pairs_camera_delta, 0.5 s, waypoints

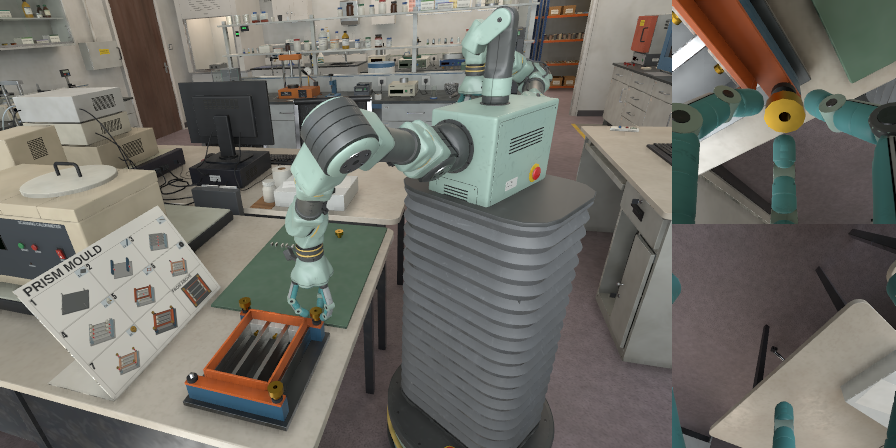R 460 -352 1365, 6 89 44, -99 0 14, 142, tips 0 -82 147, 71 41 147, -71 41 147. L -47 201 936, 6 89 45, 33 -44 83, 35, tips 0 25 146, 22 -12 146, -22 -13 146. Base. Camera 692, -6 -89 -44

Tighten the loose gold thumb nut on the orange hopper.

R: position x=+0 y=+0 z=+0 | L: position x=+0 y=+1 z=+1 rotation rx=-4.4 ry=-66.1 rz=-32.9 grip=+5 thumb thumb_x=+0 thumb_y=+3 thumb_z=+0 index index_x=+1 index_y=-2 index_z=+1 middle middle_x=-1 middle_y=-1 middle_z=+0 | base forward=+0 left=+0 turn_left=+0.0
